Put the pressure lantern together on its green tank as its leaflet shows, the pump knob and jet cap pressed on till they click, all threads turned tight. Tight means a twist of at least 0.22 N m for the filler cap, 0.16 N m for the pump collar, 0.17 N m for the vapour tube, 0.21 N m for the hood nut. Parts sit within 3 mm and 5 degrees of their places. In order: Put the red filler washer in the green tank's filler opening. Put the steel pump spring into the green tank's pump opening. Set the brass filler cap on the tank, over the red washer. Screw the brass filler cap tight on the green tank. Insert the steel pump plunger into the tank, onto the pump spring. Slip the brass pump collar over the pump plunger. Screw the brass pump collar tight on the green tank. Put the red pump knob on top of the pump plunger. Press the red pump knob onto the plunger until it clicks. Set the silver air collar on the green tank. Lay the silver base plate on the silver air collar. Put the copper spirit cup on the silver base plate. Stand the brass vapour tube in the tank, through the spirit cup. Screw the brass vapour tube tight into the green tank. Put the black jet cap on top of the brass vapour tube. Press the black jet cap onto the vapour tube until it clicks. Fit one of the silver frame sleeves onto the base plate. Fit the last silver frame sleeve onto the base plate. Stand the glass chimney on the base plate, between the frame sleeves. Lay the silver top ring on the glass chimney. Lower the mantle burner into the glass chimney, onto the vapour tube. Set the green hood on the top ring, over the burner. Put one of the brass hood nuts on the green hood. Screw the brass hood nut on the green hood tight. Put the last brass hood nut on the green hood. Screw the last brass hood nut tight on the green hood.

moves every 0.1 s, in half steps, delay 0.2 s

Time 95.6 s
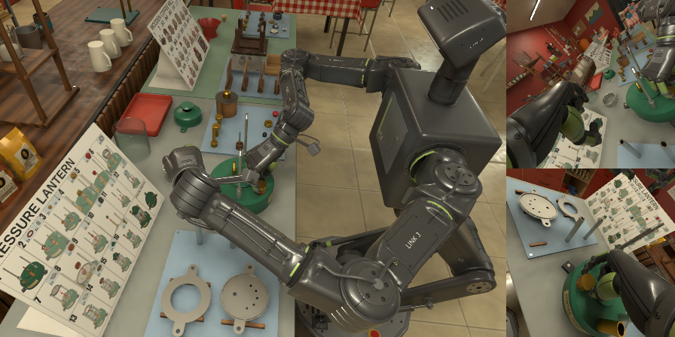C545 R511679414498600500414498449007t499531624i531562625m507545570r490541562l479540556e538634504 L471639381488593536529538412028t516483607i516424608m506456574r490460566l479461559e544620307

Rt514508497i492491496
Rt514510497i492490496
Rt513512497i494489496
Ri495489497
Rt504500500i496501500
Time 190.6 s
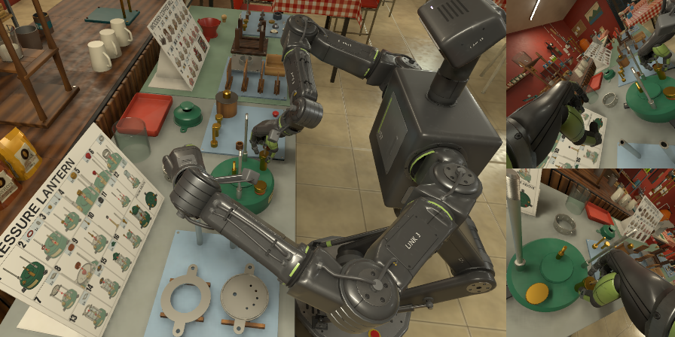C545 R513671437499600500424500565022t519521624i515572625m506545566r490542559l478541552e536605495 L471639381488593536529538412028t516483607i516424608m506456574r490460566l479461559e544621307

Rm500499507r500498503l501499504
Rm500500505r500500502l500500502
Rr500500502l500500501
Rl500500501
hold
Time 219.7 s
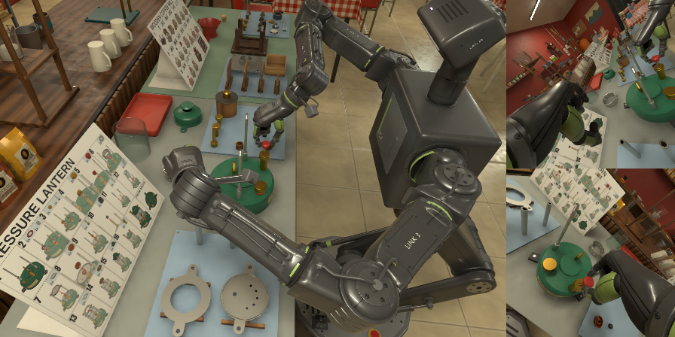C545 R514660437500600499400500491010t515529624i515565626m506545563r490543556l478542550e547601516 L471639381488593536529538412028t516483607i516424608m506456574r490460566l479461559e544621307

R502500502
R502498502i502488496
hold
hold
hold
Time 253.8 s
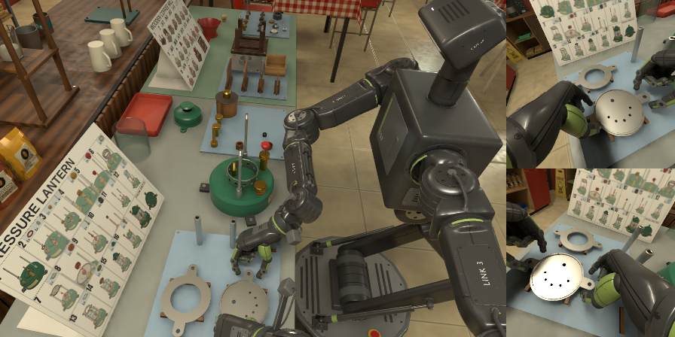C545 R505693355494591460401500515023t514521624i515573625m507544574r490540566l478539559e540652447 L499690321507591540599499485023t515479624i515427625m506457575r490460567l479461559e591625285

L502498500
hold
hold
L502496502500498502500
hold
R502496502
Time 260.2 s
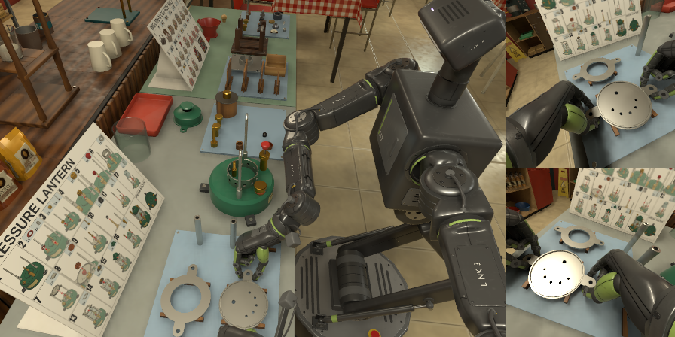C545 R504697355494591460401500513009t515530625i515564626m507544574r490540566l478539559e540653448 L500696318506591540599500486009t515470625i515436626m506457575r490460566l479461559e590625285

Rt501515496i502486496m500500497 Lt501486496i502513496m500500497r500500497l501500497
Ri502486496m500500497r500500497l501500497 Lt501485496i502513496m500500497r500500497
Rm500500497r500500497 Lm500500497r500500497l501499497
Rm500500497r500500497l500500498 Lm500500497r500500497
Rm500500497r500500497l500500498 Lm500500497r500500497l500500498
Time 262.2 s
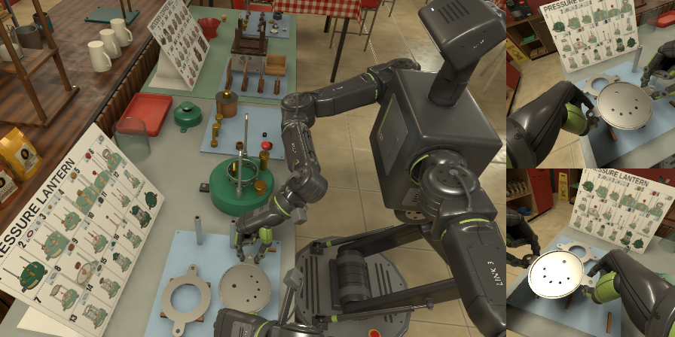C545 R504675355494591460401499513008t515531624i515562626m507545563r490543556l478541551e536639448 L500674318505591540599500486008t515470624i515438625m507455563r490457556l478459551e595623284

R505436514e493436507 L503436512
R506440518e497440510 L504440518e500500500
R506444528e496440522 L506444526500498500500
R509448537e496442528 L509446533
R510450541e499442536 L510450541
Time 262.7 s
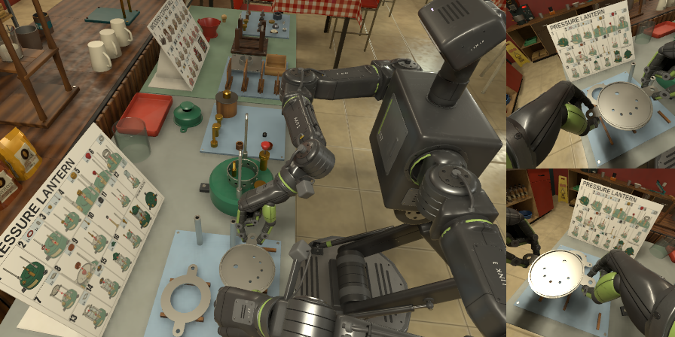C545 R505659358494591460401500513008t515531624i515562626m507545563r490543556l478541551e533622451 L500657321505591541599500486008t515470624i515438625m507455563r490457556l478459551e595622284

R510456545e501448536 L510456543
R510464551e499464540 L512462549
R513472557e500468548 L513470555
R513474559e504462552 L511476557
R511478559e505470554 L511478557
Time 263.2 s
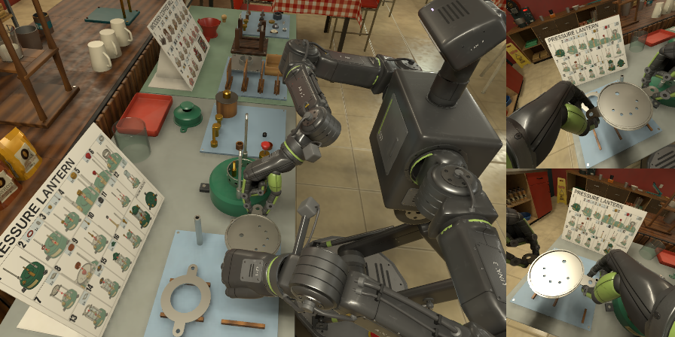C545 R507648368494591459401499513008t516531624i515562626m507545563r490543556l478541551e533607462 L503647332505591541599500487008t515470624i515438625m507455563r490457556l478459551e593622284

R511480561502498500500e503486556 L513480559
R511482561e503494556 L511482561
R509484561e507492554 L509484561500498500500
R507486556e506496552 L507486554
R505490534e505498530 L505492532
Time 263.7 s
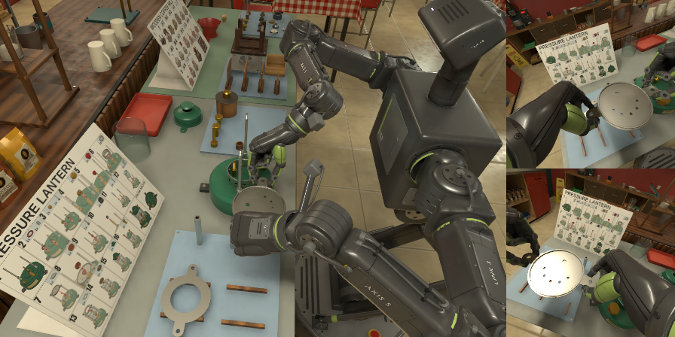C545 R510643386494591460401499512008t516531624i515562626m507545563r490543556l478541551e534601478 L506641349505591541599500487008t515470624i515438625m507455563r490457556l478459551e588622285

Re501500508
L502498500
hold
R503496510 L503496508
R503492534 L503490530
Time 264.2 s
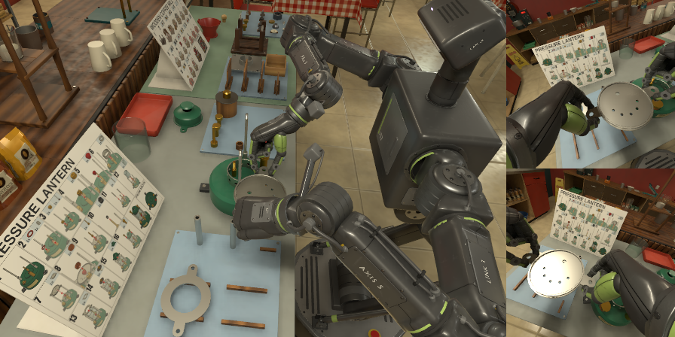C545 R510641391495591460401499512008t516531624i515562626m507545563r490543556l478541551e535601485 L506640355505591541599500488008t515470624i515438625m507455563r490457556l478459551e583622286

R503486554 L502486552
R499484564e515498559 L501484562
R497482564500498500500e519496561 L499484562498500500500
R497482560500498500500e521498558 L497484560
R495484561e523502556 L495484559
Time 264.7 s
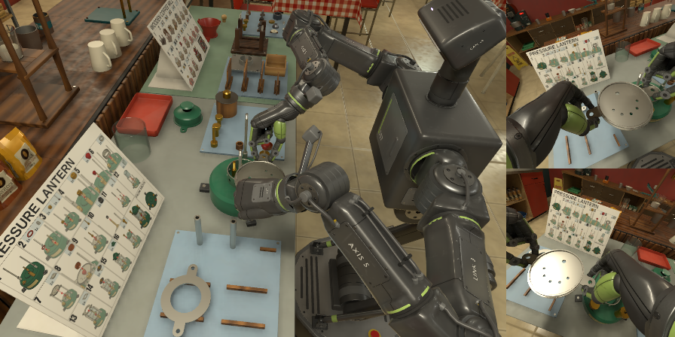C545 R510639401495591460401499512008t516531624i515562626m507545563r490543556l478541551e537601494 L506638364505591541599500488008t515470624i515438625m507455563r490457556l478459551e576621288

R491484561e523508556 L493484559
R489484561e525508554 L491484559500498502500
R489484561e529504556 L489484559
R489482561 L487486559
R487482561 L487484559e449482538
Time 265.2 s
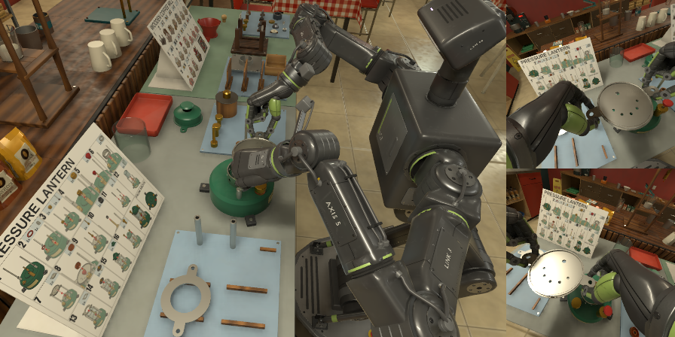C545 R508636417495591460401499511008t516531624i515562626m507545563r490543556l478541551e543602510 L504634380504591540599500488008t515470624i515438625m507455563r490457556l478459551e560619295

R485484559500498500500 L487484559e451482540
R483484560 L485486557e454480544
R485486557 L485488555e458484544
R486488553 L486488551t499486496i502513496
R488494547 L490494545500498500500
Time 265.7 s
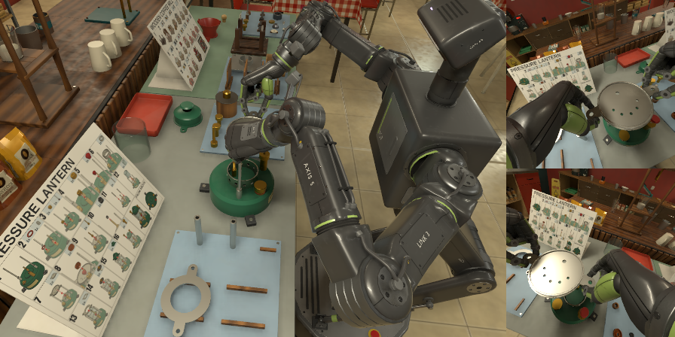C545 R503632435495591460401499510008t516531624i515562626m507545563r490543556l478541551e552604523 L499630398504591540599500489008t515470624i515438625m507455563r490457556l478459551e546615306

R493506535t499514495i502486495 L493508533
R496520522 L496520520
R497522512 L497524510
R499520506 L500522504
R502516504 L502516502
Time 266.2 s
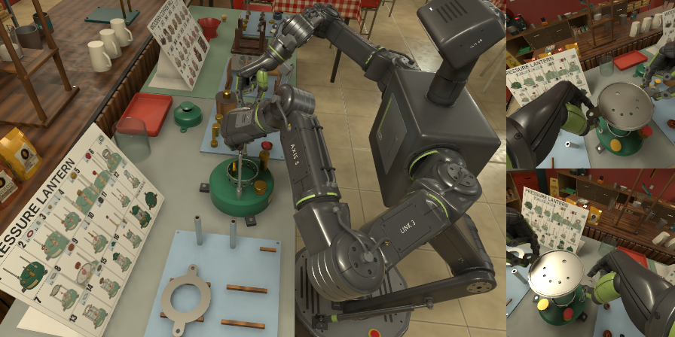C545 R500634445495591459401500510008t515530624i515562625m507545563r490543556l478541551e557608530 L497632408504591540599500489008t515470624i515438625m507455563r490457556l478459551e539613315

R502510502 L502512500
R502504500
R502500500
L502500498
hold
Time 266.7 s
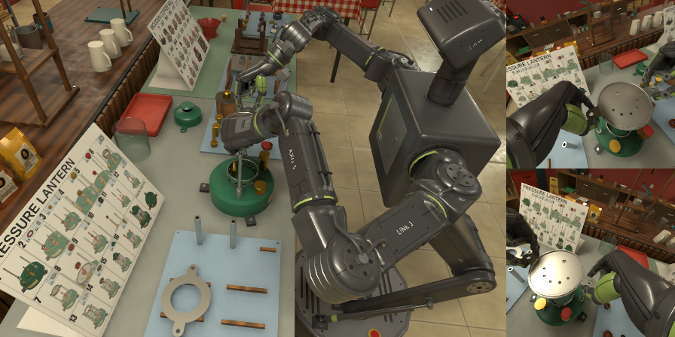C545 R500637446495591460401500510008t515530624i515562625m507545563r490543556l478541551e558610531 L496636409504591540599500489008t515470624i515438625m507455563r490457556l478459551e538615315

hold
hold
R500500498500498502500 L504502496500498502500
R500504496500494504500 L505506494500496504500
L505504494500496502500
R502500500500498502500
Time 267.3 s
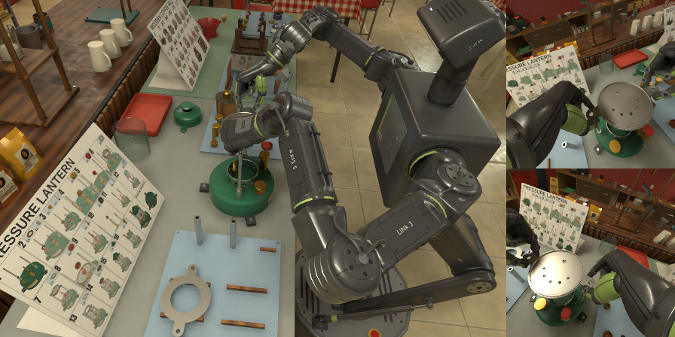C545 R500638445495591460400499510008t515530624i515562625m507545563r490543556l478541551e558610531 L496636409503591541599501490008t515470624i515438625m507455563r490457556l478459551e538616315

L502500498
hold
hold
hold
R500496498
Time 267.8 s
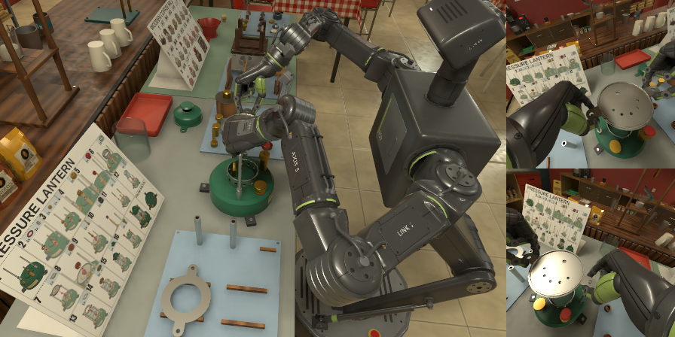C545 R500638445495591460400498507008t515530624i515562625m507545563r490543556l478541551e558611532 L497637408501591541600502492008t515470624i515438625m507455563r490457556l478459551e539616315

hold
R500498500 L500500498
R502500500 L500502498
R502502500 L502504498
R502504500 L504504498
L502504498
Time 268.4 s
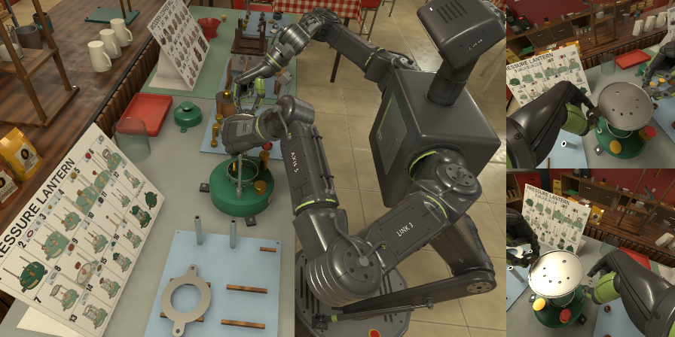C545 R499639445495591460400498507008t515530624i515562625m507545563r490543556l478541551e558611532 L496638408501591541600502492008t515470624i515438625m507455563r490457556l478459551e538616315

R502502500 L502504496
R502504500 L502504496
R502504500 L502504498
R502504500 L502504498
R502504500 L502504498
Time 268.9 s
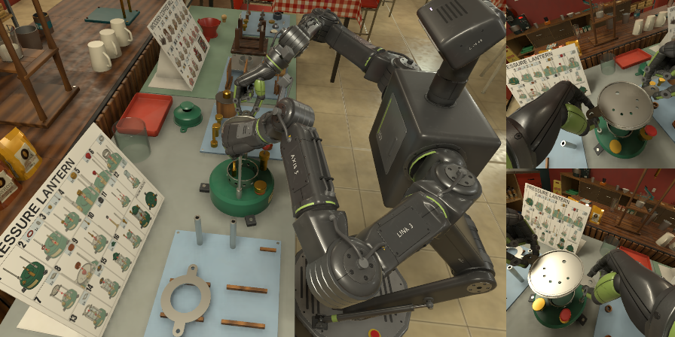C545 R499640445495591460400497507008t515530624i515562625m507545563r490543556l478541551e558612532 L496639408501591541600502492008t515470624i515438625m507455563r490457556l478459551e539617314

R502502500 L502504498
R502502500 L502504498
R502502500 L502504498
R502502500 L502504498
R502502500
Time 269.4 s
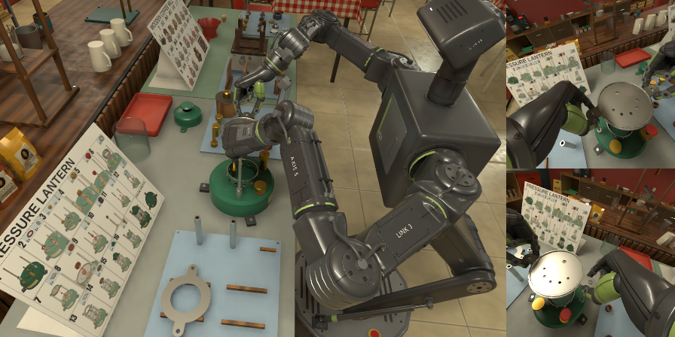C545 R499642445495591460400498507008t515530624i515562625m507545563r490543556l478541551e558613532 L496640408501591541600502492008t515470624i515438625m507455563r490457556l478459551e539618314

hold
hold
hold
R502514500 L502516498
R502530500e502512506 L504532498
R502538500e502510504 L502540498
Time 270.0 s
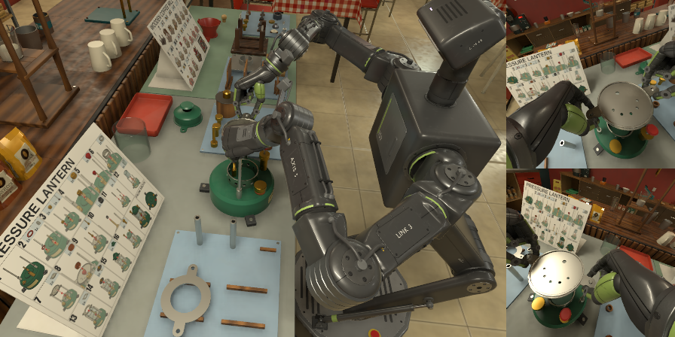C545 R499642445495591460400498507008t515530624i515562625m507545563r490543556l478541551e558613532 L496641408501591541600502492008t515470624i515438625m507455563r490457556l478459551e539618314

R502538500 L502540498
R502540500 L504542498
R502542500 L502542498
R502540500 L502542498
R502540500 L502542498e504512498
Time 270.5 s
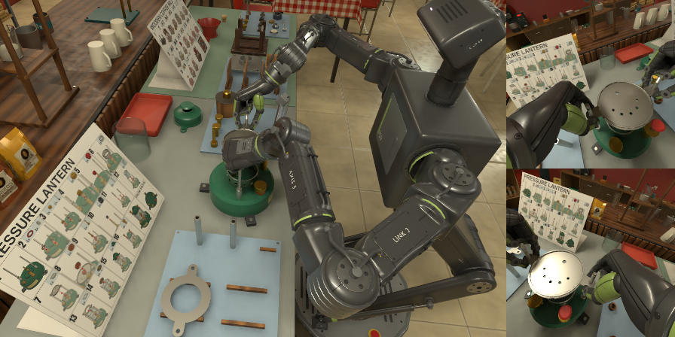C545 R499653445495591460400498507009t515530624i515562625m507545563r490543556l478541551e558617533 L497651408502591541600502492008t515470624i515438625m507455563r490457556l478459551e539623313

R502540500 L504540498e504514498
R502538500 L504538498e504522498
R502532500 L502534498e504516496
R502522500 L502524498e502510500
R502512500 L502512498
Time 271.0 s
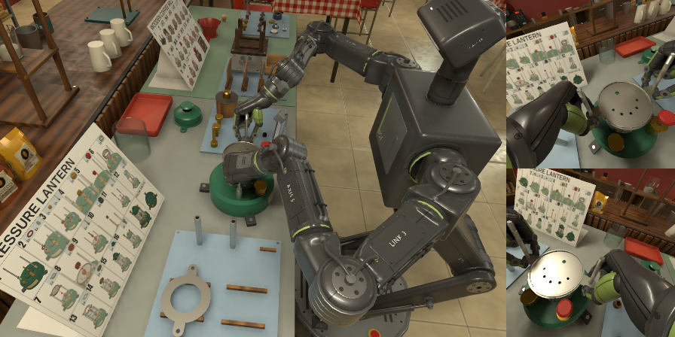C545 R499664445495591460400498507009t515530624i515562625m507545563r490543556l478541551e558623533 L497663408502591541600502492008t515470624i515438625m507455563r490457556l478459551e540629312

L502504498
hold
hold
hold
R500502500 L502504498
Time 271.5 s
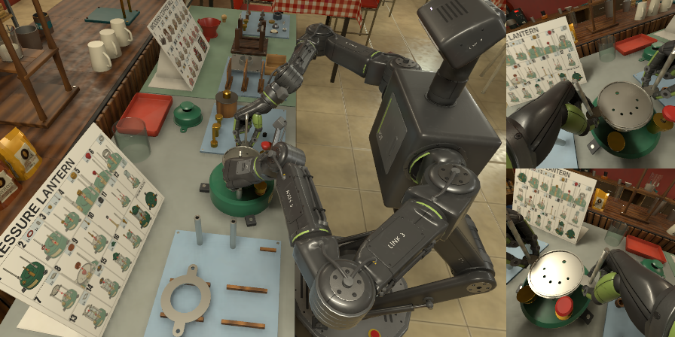C545 R499668445495591460400498507008t515530624i515562625m507545563r490543556l478541551e558625533 L497666408502591541600502492008t515470624i515438625m507455563r490457556l478459551e540630312

R500506500 L502508498
R502510500 L502510498
R502510500 L502510498
R500508500 L502510498
R500508500 L502510498
R502508500 L502510498
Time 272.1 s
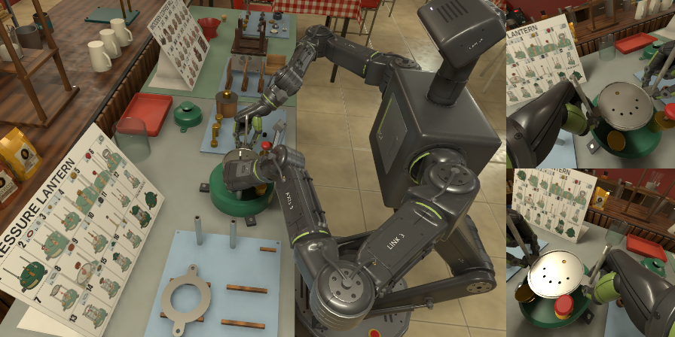C545 R499670445495591460400498507009t515530624i515562625m507545563r490543556l478541551e558626533 L497668408501591541600502492008t515470624i515438625m507455563r490457556l478459551e541631312

R502510500 L502510498
R502510498 L502510498
R500508498 L502512498
R500508500 L502512498
R502508500 L502510498
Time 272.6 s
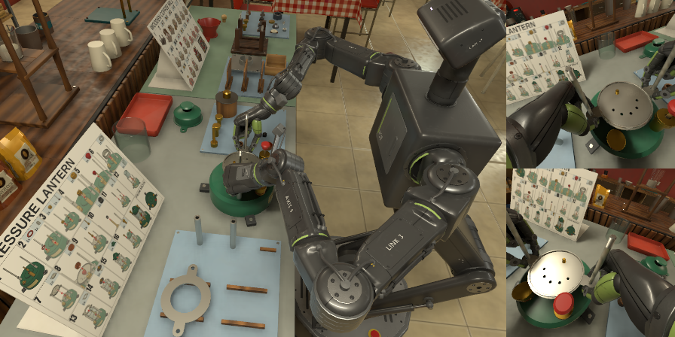C545 R499673445495591460400498507009t515530624i515562625m507545563r490543556l478541551e558628533 L497672408501591541600502492008t515470624i515438625m507455563r490457556l478459551e541633312

R502506500 L502506498t501486496
R502504500 L502502498
R500502500 L502502498
R500502500 L502502500
R502502500 L502502500
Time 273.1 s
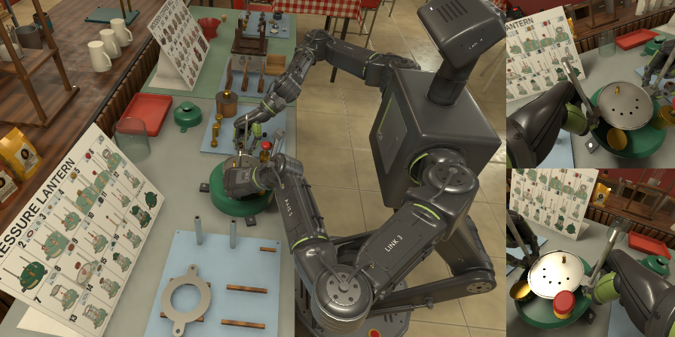C545 R499676445495591460400498507009t515530624i515561625m507545563r490543556l478541551e558630533 L496674408502591541600502492008t515470624i515438625m507455563r490457556l478459551e541634312

R502502500 L502502498
R500502500 L502504498
R500502500
R502498500 L502498500
hold
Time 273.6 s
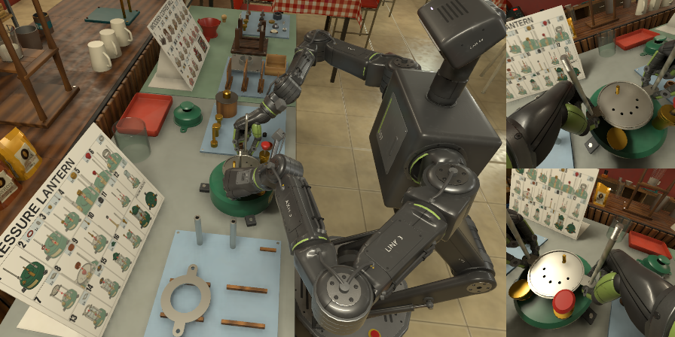C545 R499676445495591460400497507009t515530624i515561625m507545563r490543556l478541551e558630533 L497675408501591541600502492008t515470624i515438625m507455563r490457556l478459551e541635312

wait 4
Rt500512497i502490497 Lt500489497i502511497
Rt500505499i501496499 Lt500496499i501504499
Rt500499500i500501500 Lt500501500i500499500
Rt500497500i499503500 Lt500503500i499497500
Rt500495500i500504500 Lt500505500i500496500
Rt500491500i500510500m500500503r500499502l501498502 L502498500500498502500t500510500i500490500m500500502r500501502l501502502
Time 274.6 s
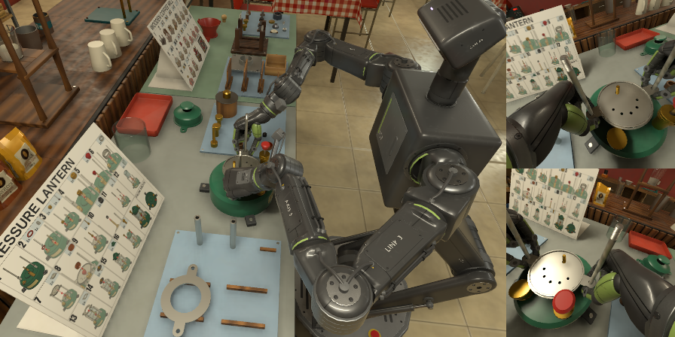C545 R499676445495591460400497507011t515528624i516563625m507545563r490543556l478541551e558630533 L497675408502591541600502492010t515471624i516436625m507455563r490457556l478459551e541635312

R502498500t500493500m500499506r500498506l500498505 Lt500507500i500492500m500501507r500502506l500502505
Rt500497500r500499504l500498505 L502496500500500500500m500501508r500501504
Rm499500506 Lm500501507r500501502
Rm499499505r500500502l501500502 Lm500500505r500500502l500500502
Rm500499504l501500502
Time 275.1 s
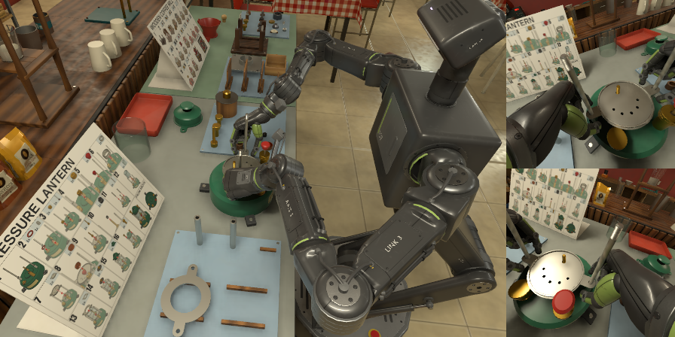C545 R499677445495591460400497507024t515520624i515573625m507544569r490541561l478539556e558630533 L497675408501591541600502493023t515480624i515427625m507456570r490459561l478461555e541635312

Rm500500502r500500502 Lr500500502l501500502
Rm500500501r500500502l500500502 Lr500500502
Rr500500502 Lr500500502l501500502
Rr500500502 Lr500500502l500500502
hold
Rr500499501 Lr500501501
L502500500r500501501
R502498498r500499501 L502500498
hold
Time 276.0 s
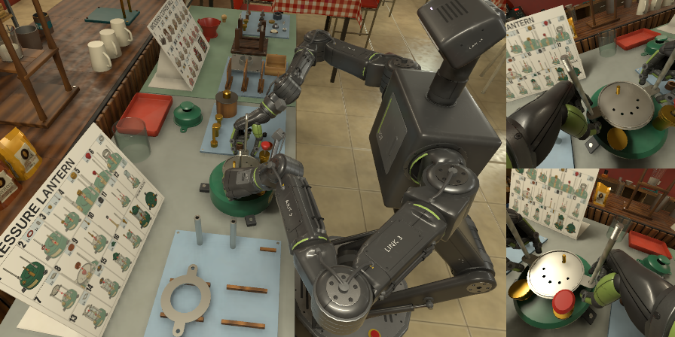C545 R499677445495591460400497507023t515521624i515574625m506543574r490541565l478539559e558630533 L496675408501591541600502493024t515480624i515426625m507456574r490459565l478461559e541635312

hold
hold
R503484516 L501484486
R505472532 L499472470
R505468536 L499468464
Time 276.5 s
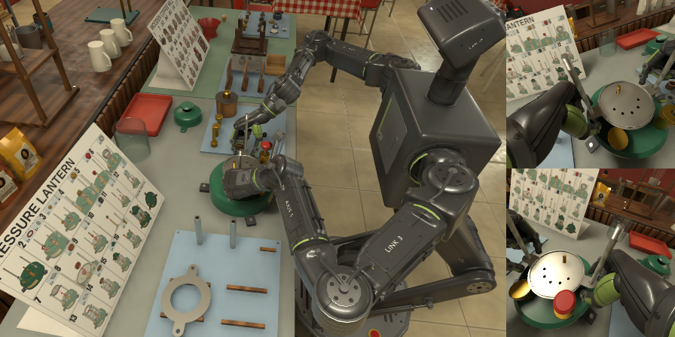C545 R499677445495591460400497507023t515521624i515574625m506543574r490540566l478539559e558630533 L496675407501591541600502493024t515480624i515426625m507456574r490460566l478461560e541635312

R505472530 L499472470
R502482518 L500482482
hold
hold
hold
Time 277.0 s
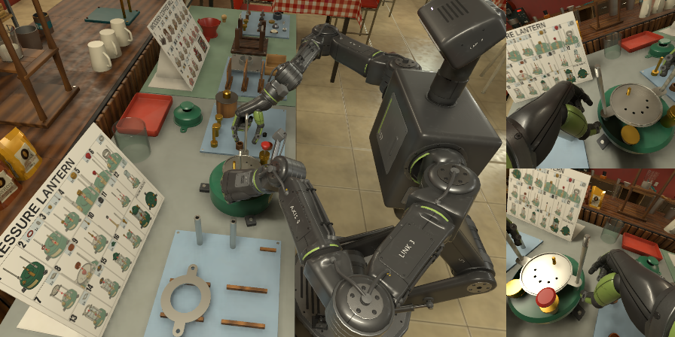C545 R500670452495591460400497507023t515521624i515574625m506543574r490540566l478539559e564627538 L496669400501591541600502493024t515480624i515426625m507456574r490460566l478461560e546631306

R522518522510496499500t500495500i500505500 L491486493499514508500
R540538547522494498500 L481472484497528514500
R549548562528492500500 L476466480497532516500
R552550566530490499500t500498500 L476466482498532518500
R550550564530492497500 L474468480498532518500
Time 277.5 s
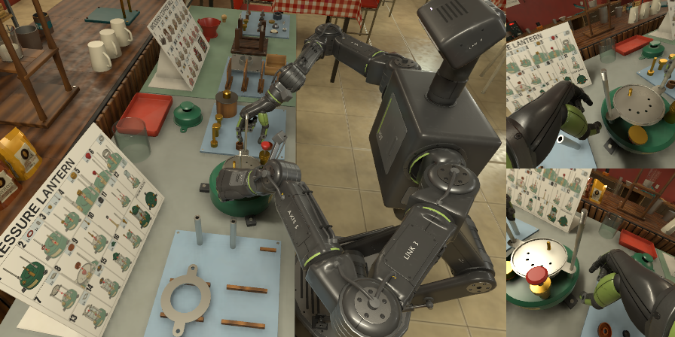C545 R504675458496594467400498505028t515517624i515577625m506543574r490540566l478539559e568627540 L493666398500592539598507482024t515480624i515426625m507456574r490460566l478461560e548630304

R545546556528492498500e538500519 L474468480497532516500
R538538547522494498500e531498513 L474466480497532516500
R531530537518496498500 L476466480498532518500
R524522528514496499500 L476468480498532518500
R516514519510496499500 L476468480498532518500e496490502
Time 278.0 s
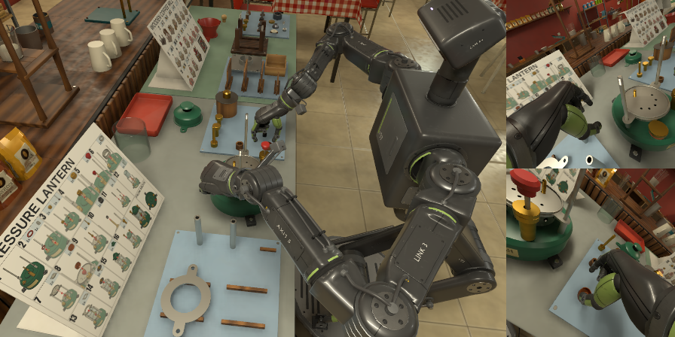C545 R517689476499600494400499496031t515516624i515578625m506543574r490540566l478539559e579628546 L485657392497593537584523451024t515480624i515426625m507456574r490460566l479461560e552627301

R509506509 L476468480498532518500e494496504
L476468480498532518500e489502509
R502498500 L476468480497532516500
L476468482497532516500
R502498500 L476468482496532518500
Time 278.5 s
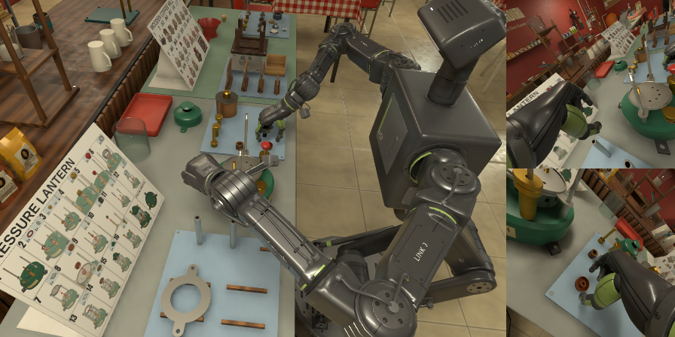C545 R520692480500600500400500494031t515516624i515578625m506543574r490540566l478539559e583629547 L478648387492593537560534428024t515480624i515426625m507456574r490460566l478461560e551626302

L478470482496532518500
L481472484497528514500
L485478487499520512500
L493486493501510508500
L500496498500504502500
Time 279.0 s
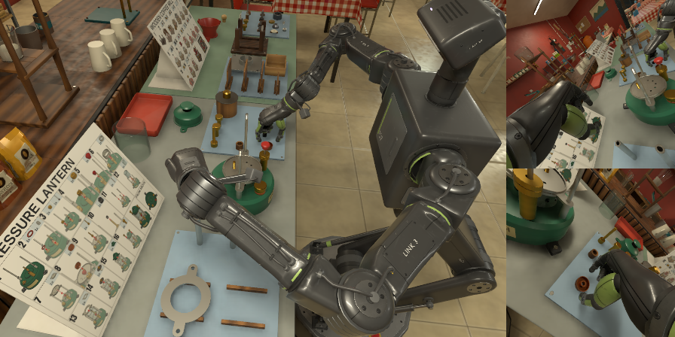C545 R520692480500600500400500494031t515516624i515578625m506543574r490540566l478539559e583629547 L471640382489592537532538414024t515480624i515426625m507456574r490460566l479461560e545627307

hold
hold
hold
R500502500
R500506502
R500508502502500500500
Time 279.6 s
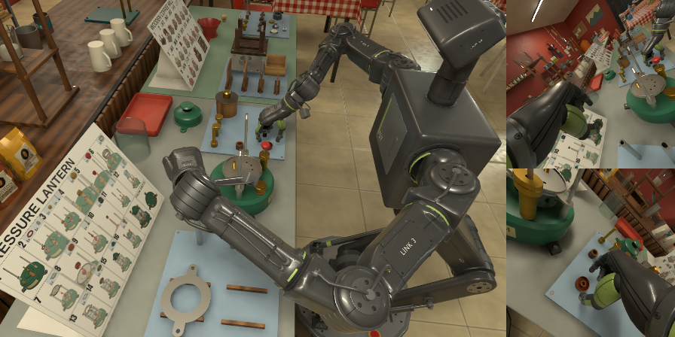C545 R520692480500600500400500494031t515516624i515578625m506543574r490540566l478539559e583629547 L471639382488592537529539413024t515480624i515426625m507456574r490460566l479461560e543627309

R500508502
R502508500
R502508500
R502508500
R502508500
